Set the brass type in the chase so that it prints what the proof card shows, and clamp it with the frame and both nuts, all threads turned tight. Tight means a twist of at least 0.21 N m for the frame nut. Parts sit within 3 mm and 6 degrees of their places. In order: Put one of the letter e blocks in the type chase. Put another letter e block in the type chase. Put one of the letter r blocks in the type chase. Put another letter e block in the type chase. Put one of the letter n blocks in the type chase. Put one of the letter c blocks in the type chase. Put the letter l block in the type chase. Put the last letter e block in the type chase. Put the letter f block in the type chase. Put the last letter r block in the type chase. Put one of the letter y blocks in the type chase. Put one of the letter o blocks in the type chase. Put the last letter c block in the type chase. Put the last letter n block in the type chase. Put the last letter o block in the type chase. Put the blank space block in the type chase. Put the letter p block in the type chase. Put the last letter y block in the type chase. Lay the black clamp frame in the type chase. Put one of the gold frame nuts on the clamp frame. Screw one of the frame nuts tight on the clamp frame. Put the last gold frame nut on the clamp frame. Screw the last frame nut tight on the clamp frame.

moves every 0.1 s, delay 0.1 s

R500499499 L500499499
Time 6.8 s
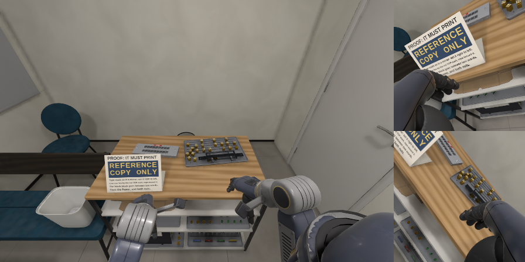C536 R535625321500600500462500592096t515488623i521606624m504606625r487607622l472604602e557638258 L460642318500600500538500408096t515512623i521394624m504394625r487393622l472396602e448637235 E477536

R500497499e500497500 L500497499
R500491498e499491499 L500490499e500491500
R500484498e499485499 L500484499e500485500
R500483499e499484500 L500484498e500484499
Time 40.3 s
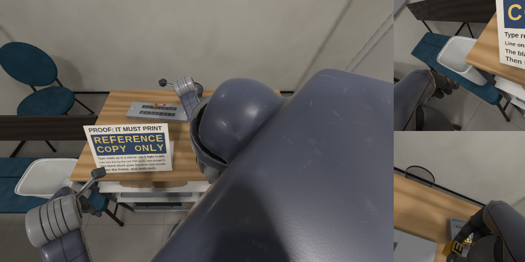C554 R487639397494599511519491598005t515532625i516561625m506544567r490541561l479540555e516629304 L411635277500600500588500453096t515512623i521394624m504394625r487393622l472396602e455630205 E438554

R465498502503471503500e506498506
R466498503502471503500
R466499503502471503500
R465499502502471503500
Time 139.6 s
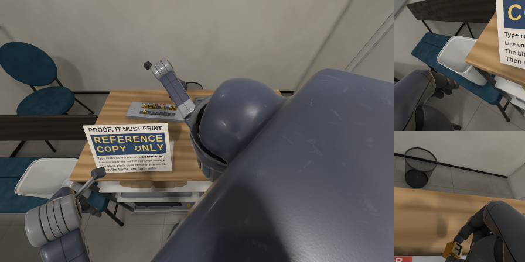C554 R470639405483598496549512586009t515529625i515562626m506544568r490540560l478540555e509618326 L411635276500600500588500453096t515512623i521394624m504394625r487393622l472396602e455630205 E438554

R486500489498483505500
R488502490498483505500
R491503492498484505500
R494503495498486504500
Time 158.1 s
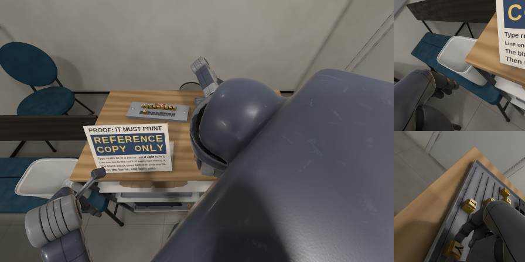C554 R531652418500600500599500513012t515527624i515566625m507544574r490540566l479539559e525606338 L411635276500600500588500453096t515512623i521394624m504394625r487393622l472396602e455630205 E438554

Rt500505500i500496500
Ri500496500
Rt500504500i500496500
Rt500499500i500496500
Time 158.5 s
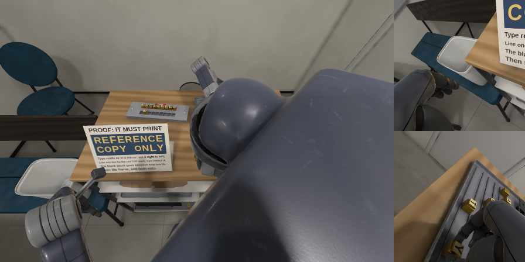C554 R531652418500600500599500513007t515531624i515562625m507544574r490540566l479539559e525606338 L411635276500600500588500453096t515512623i521394624m504394625r487393622l472396602e455630205 E438554

Rt500502499i500498499
Rt500505498i500496498m500500497r500500498l500500498
Rr500500497
Rt500506499m500500497l500500497
Ri501496499m500500497r500500497
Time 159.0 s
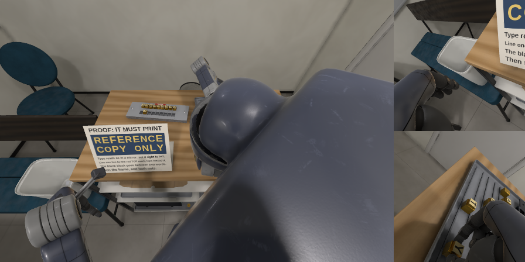C554 R531652418500600500599500513006t515532624i515561625m507544572r490540564l479539558e525606338 L411635276500600500588500453096t515512623i521394624m504394625r487393622l472396602e455630205 E438554

Rm500500497l500500498
Rm500500497r500501498l500501498
hold
R501496499
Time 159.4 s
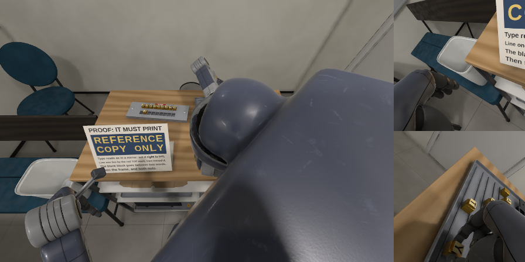C554 R531652418500600500599500513006t515532624i516562625m507544568r491541561l479540555e525606338 L411635276500600500588500453096t515512623i521394624m504394625r487393622l472396602e455630205 E438554

R501491499
R500485499
R500480498
R498480498500498500500
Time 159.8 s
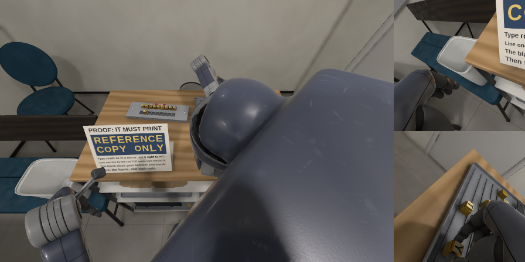C554 R531649418500600500599500513006t515532624i516562625m507544568r491541560l479540555e525606338 L411635276500600500588500453096t515512623i521394624m504394625r487393622l472396602e455630204 E438554

R494486496500494500500
R489491494501488499500
R484493492502484499500
R479494490502480499500e508514485
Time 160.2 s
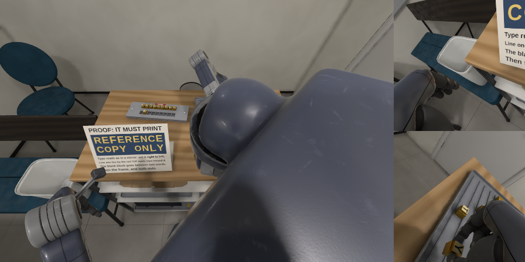C554 R528643416501600501597499522006t515532624i516562625m507544568r491541560l479540555e527607337 L411635276500600500588500453096t515512623i521394624m504394625r487393622l472396602e455630204 E438554

R475494489502476499500e509515482
R474495489503473499500e508516480
R474496488503471500500e508515478
R474496488503471500500t501504499m500500499r499501499
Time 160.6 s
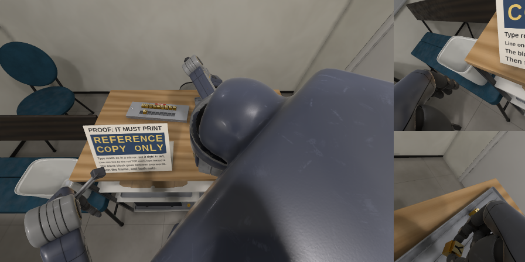C554 R518640413502600505583496555006t515532624i516562625m507544568r491541560l479540555e530614329 L411635276500600500588500453096t515512623i521394624m504394625r487393622l472396602e455630205 E438554

R474496488503471500500
R474497488503471501500
R474497489503471501500
R474497489503471501500e507507482
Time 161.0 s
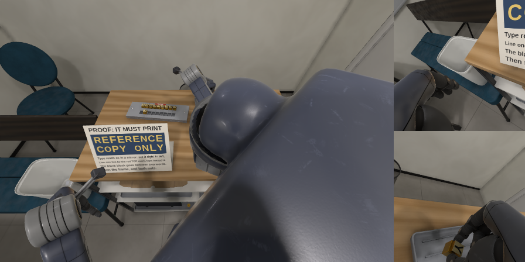C554 R505639408498600510546493588006t515532624i516562625m507544567r490542560l479541555e533621316 L411635276500600500588500453096t515512623i521394624m504394625r487393622l472396602e455630205 E438554

R475497488503471502500e506506483
R475498488503471503500e498509483
R474498489502470503500e491509485
R474498489502470503500e492506490
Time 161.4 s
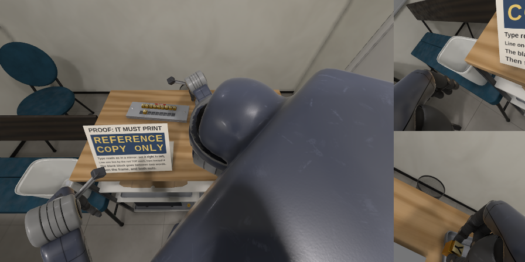C554 R492639403490599511503489599006t515532624i516562625m507544567r490542560l478541555e533625309 L411635277500600500588500453096t515512623i521394624m504394625r487393622l472396602e455630205 E438554

R475498489502471503500e494504494
R476499489502471503500e496502499
R475499490502471503500
R475500490501471503500
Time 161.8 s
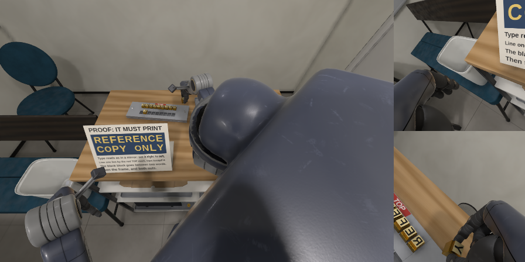C554 R482639399483598508465486593006t515532624i516562625m507544567r490542560l478541555e531626308 L411635277500600500588500453096t515512623i521394624m504394625r487393622l472396602e455630205 E438554

R474500489501470503500
R474500489501470503500
R474501490500470503500
R475501490499471504500
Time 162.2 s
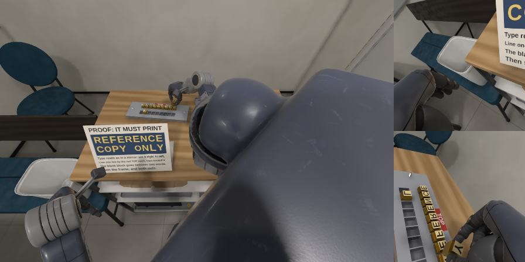C554 R470639395477597501429483568006t515532624i516562625m507544567r490542560l478541555e533623314 L411635277500600500588500453096t515512623i521394624m504394625r487393622l472396602e455630205 E438554

R476502490499472504500
R478502492499475503500
R482502493499478502500e494484524
R487503494499482502500e494486520
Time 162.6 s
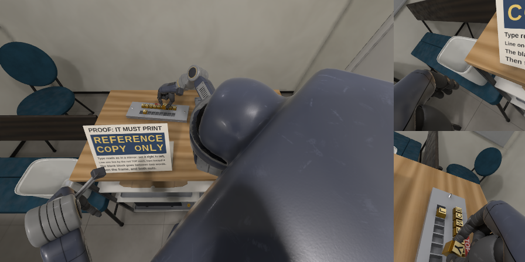C554 R459640391474596488408479533006t515532624i516562625m507544567r490542560l478541555e531616325 L411635276500600500588500453096t515512623i521394624m504394625r487393622l472396602e455630205 E438554

R493503496499487502500
R497502498500492501500
hold
hold
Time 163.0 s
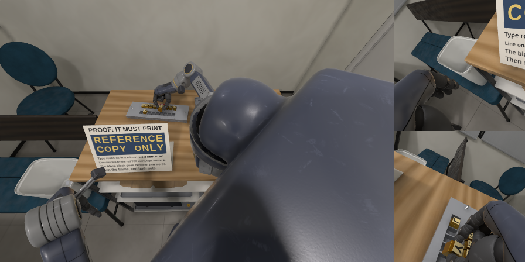C554 R455642389475595482403477512006t515532624i516562625m507544567r490542560l478541555e529612332 L411635276500600500588500453096t515512623i521394624m504394625r487393622l472396602e455630205 E438554

R500499498500500500500
hold
R500502498
R500508498499502500500
R500511498t502505499i500496499
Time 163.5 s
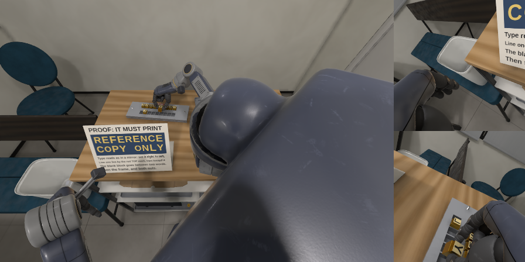C554 R455642389475595482403477512006t515532624i516562625m507544567r490542560l478541555e529612332 L411635276500600500588500453096t515512623i521394624m504394625r487393622l472396602e455630205 E438554

R501509498
R501506499
R500504499
R501502500
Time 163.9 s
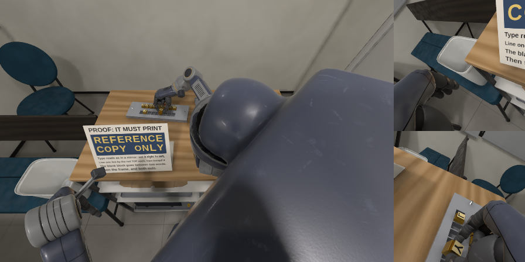C554 R455647389475595481404478514006t517532624i515562625m507544567r490542560l478541555e528613330 L411635276500600500588500453096t515512623i521394624m504394625r487393622l472396602e455630205 E438554

R504500501
R503499501503500496500t499504499
R499500498508500489500
R496501495510500485500
